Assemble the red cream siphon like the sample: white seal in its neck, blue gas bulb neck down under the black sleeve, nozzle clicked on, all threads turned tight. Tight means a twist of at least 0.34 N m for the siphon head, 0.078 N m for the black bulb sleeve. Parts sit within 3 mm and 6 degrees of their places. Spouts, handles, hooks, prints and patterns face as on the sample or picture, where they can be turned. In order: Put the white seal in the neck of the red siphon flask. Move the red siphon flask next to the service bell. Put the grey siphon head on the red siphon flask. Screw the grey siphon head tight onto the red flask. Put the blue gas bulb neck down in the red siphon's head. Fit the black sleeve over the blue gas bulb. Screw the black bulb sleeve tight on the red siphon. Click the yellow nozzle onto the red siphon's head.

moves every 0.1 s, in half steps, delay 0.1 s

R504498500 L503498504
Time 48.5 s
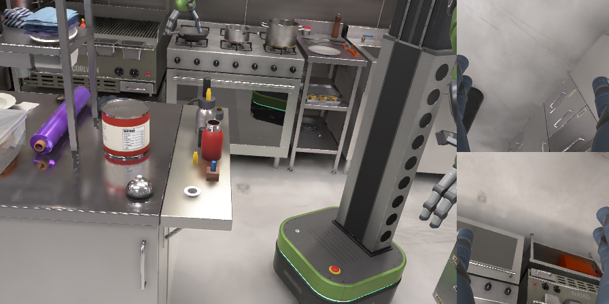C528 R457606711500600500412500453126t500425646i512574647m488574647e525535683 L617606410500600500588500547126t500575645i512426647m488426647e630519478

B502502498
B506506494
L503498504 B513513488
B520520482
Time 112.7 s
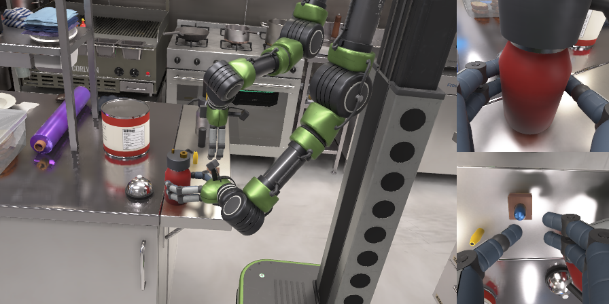C528 R502639507501600496520496402022t500480646i512519646m488519646e559568557 L481649479414517548548500588057t500538645i512464646m488464646e568573466

R505508516503476502500
hold
hold
R502498501
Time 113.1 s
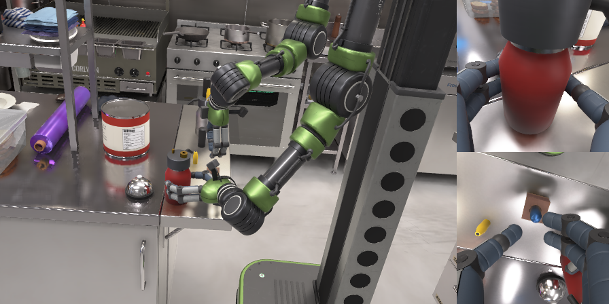C528 R502640510500600500538500407022t500480646i512519646m488519646e562570560 L481649479414517548548500588057t500538645i512464646m488464646e568573466

R502498501
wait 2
R503516499498500499500
R503534499
R503548499
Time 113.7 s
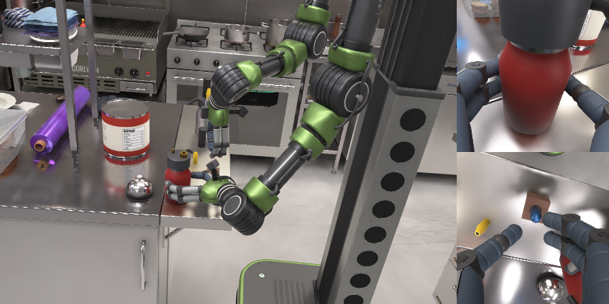C528 R502641510500600500538500407022t500480646i512519646m488519646e562570560 L481649479414517548548500588057t500538645i512464646m488464646e568573466

R502550501
R502542501
R502534501t500505500i500497500m500496500
R502520501i500496500
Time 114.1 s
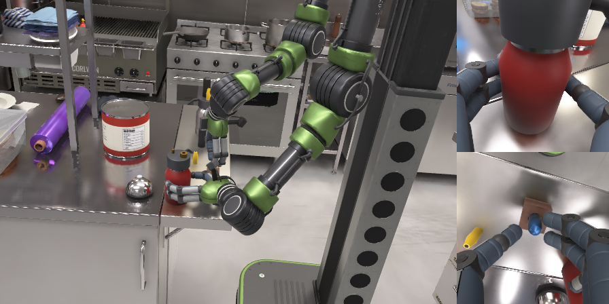C528 R502649510500600500538500407022t500480646i512519646m488519646e560569559 L481649479414517548548500588057t500538645i512464646m488464646e568573466

R502512501t500505500i500496500m500495500
Rt500505500i500496500m500495500
Rt500504500i500496500m500495500
Rt500501500i500500501m500499500
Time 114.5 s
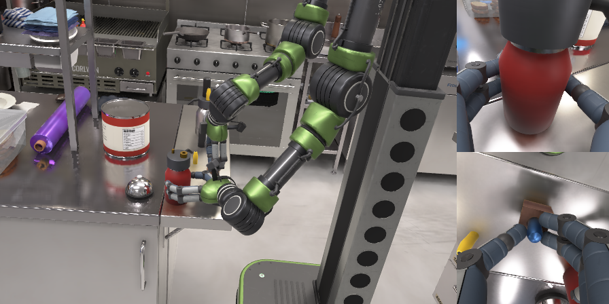C528 R502652510500600500538500407011t500486646i512515646m488514646e560569558 L481649479414517548548500588057t500538645i512464646m488464646e568573466

Rt500504498i500498499m500498499
Rt500507497i500495498m500496498
Rt500508496i500494497m500495497
R503488502t500507497m500495498
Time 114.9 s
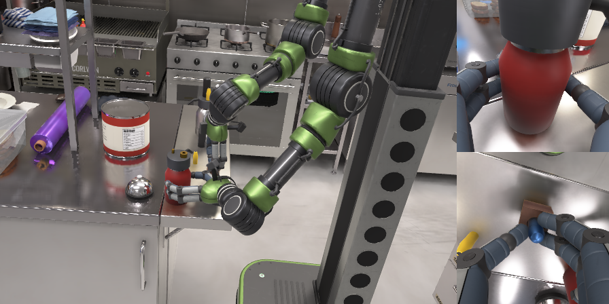C528 R502652510500600500538500407007t500488645i512513646m488512646e560569558 L481649479414517548548500588057t500538645i512464646m488464646e568573466

R503470504i500493498
R501442498500498500500
R498416492500496500500
R492398473498490499500i500493497
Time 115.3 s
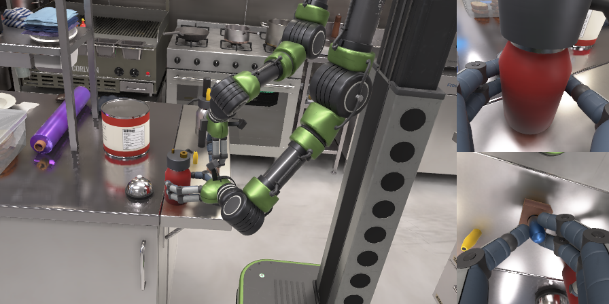C528 R502648510500600500538500408006t500489644i512513646m488511645e561569559 L481649479414517548548500588057t500538645i512464646m488464646e568573466

R484390450498486499500
R475390429498480499500
R467394415498478499500
R458402410497476498500
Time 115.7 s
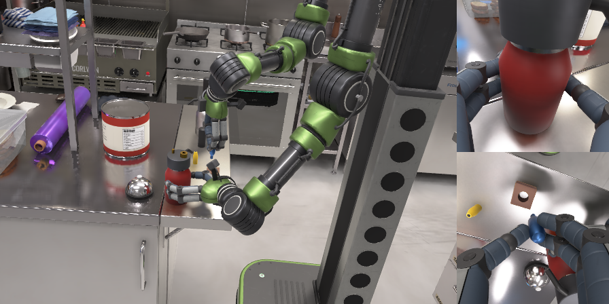C528 R500631503501600499544499410005t500489644i512513646m488511645e559568556 L481649479414517547548500588057t500538645i512464646m488464646e567573466

R450410408495476497500
R442428415495480497500
R438450427495482497500
R444478444497488498500
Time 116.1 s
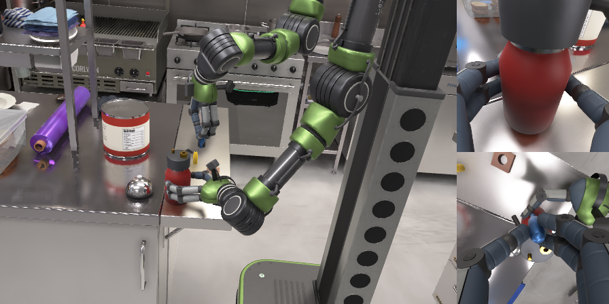C528 R492616488502600497556496417005t500489644i512513646m488511645e551562544 L481649479414517548548500588057t500538645i512464646m488464646e568573466

R457498462498492499500
R475508479497496501500
R489506491
hold
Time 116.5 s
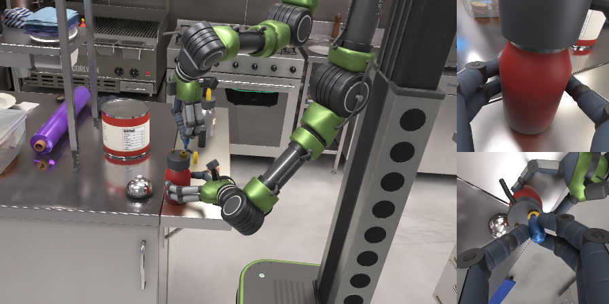C528 R483614479504600496561494421005t500489644i512513646m488511645e544555537 L481649479414517548548500588057t500538645i512464646m488464646e568573466

hold
hold
R501502503497498496500i500492497
R499504502496498495500
R499506502496500495500
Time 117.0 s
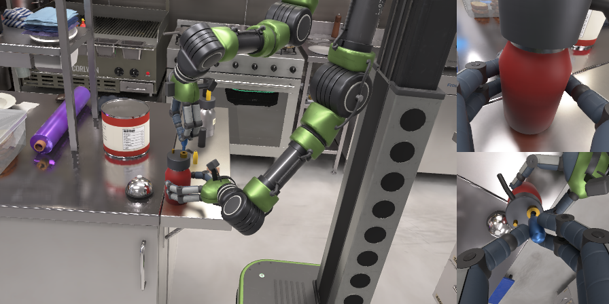C528 R483614479504600495561494421005t500489644i512513646m488511645e544555537 L481649479414517548548500588057t500538645i512464646m488464646e568573466

R501508503
R503508504
R503508502
R503508502
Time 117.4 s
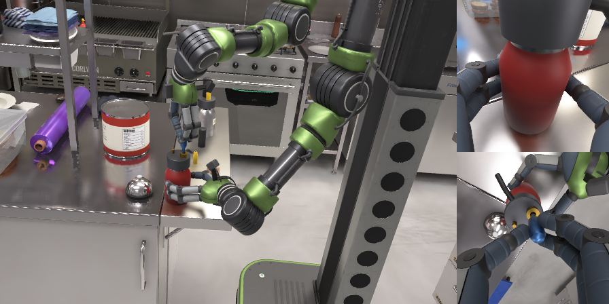C528 R482616479506600493561491421005t500489644i512513646m488511645e543555537 L481649479414517548548500588057t500538645i512464646m488464646e568573466

R502508501
hold
hold
hold
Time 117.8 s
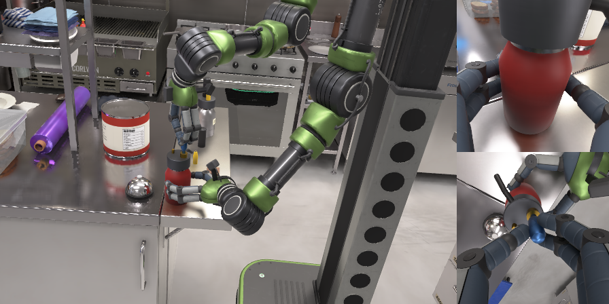C528 R482617479506600493561491421005t500489644i512513646m488511645e543555537 L481649479414517548548500588057t500538645i512464646m488464646e568573466

hold
R503502502
R503506502
R503508502t500505498i500491496m500497499
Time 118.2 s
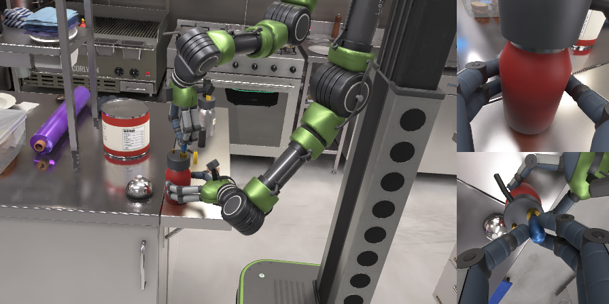C528 R482618479506600493561491421005t500489644i512513646m488511645e543555537 L481649479414517548548500588057t500538645i512464646m488464646e568573466

R503506502t500504499i500493497
Rt500501500i500498500m500499500
Rt500499500i500501500m500501500
Rt500498499i500503500m500503500
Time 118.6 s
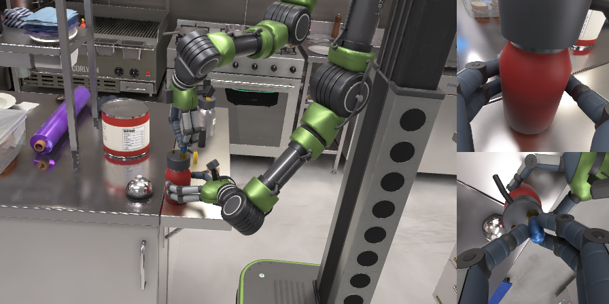C528 R482619479506600493561491421007t500488645i512513646m488511646e543555537 L481649479414517548548500588057t500538645i512464646m488464646e568573466

Rt500497500i500504500m500504500
R501500503t500497500i500504500m500504500
Rt500497500m500503500
Rt500496500i500501500m500503500
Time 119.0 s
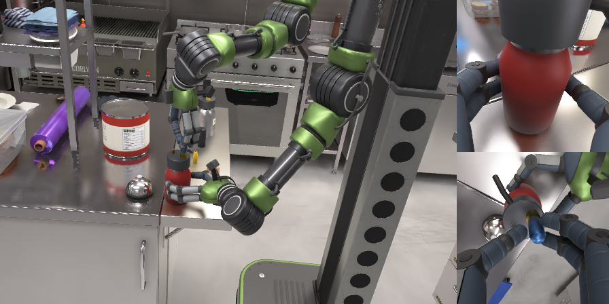C528 R483619479506600493561491421014t500485645i512517646m488515646e543555537 L481649479414517548548500588057t500538645i512464646m488464646e568573466

R502494501t500495501i500502500m500504501
R503472502m500504501
R503448504t500497501
R505432516
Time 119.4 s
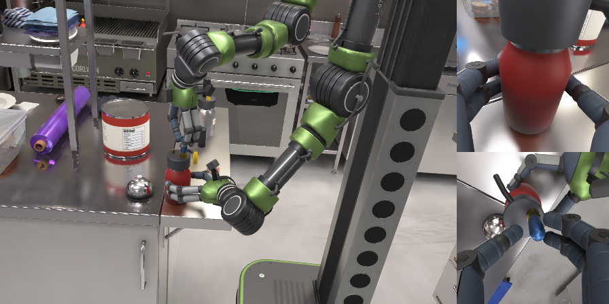C528 R482617479506600493561491421021t500480645i512519646m488518646e543555537 L481649479414517548548500588057t500538645i512464646m488464646e568573466

R506432535500498500500t500496500i500504500m500505500
R512462573502498501500t500496500
R517494605
R520524632503496502500t500498500
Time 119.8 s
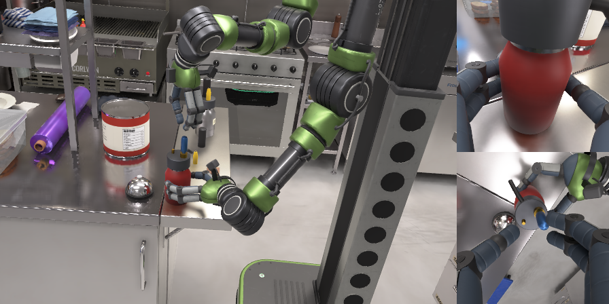C528 R483608486506600493562491422029t500476646i512523646m488523646e545558540 L481649479414517548548500588057t500538645i512464646m488464646e568573466

R523532641503496502500
R522536642505496503500
R520536641505496503500
R518538640505496503500
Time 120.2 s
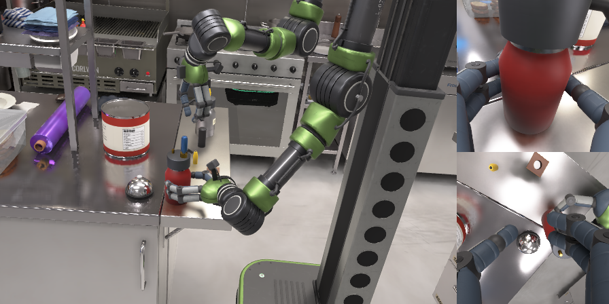C528 R487613508505600495563493423031t500475646i512523646m488524646e554567556 L481649479414517548548500588057t500538645i512464646m488464646e568573466

R516542639504496505500
R515548638504496505500
R514556636504496505500
R511564629504496505500
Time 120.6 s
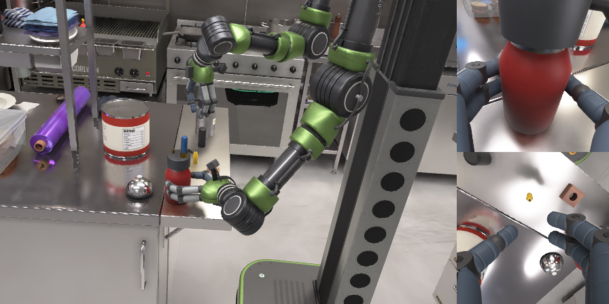C528 R489620531503600497565496424031t500475646i512523646m488524646e565572571 L481649479414517548548500588057t500538645i512464646m488464646e568573466

R508570621
R505570603503496504500
R505566585
R505552562503498502500
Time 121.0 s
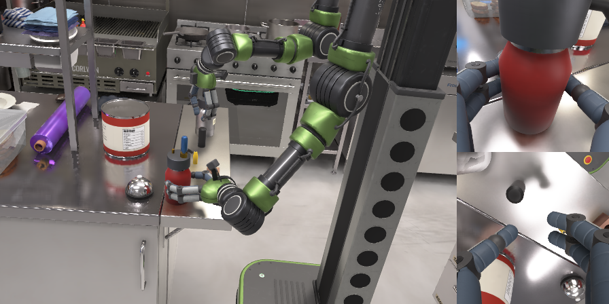C528 R490632551501600499567498426031t500475646i512523646m488524646e576573579 L481649479414517548548500588057t500538645i512464646m488464646e567573466

R504538543
R503520524
hold
hold
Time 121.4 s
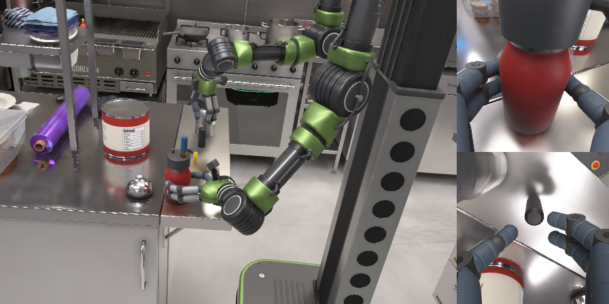C528 R490638558501600500567499426031t500475646i512523646m488524646e579573581 L481649479414517548548500588057t500538645i512464646m488464646e567573466

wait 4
R501498498
hold
hold
hold
